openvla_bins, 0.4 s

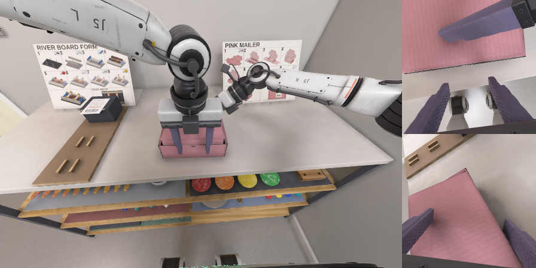R -15 -44 520, -73 49 47, 40 -25 88, 126. L -21 44 401, 0 63 78, 100 -3 2, 70. Base. Camera 421, 0 -70 -72

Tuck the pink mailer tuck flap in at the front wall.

128 138 136 133 131 117 252 128 130 125 129 128 128 140 128 128 128
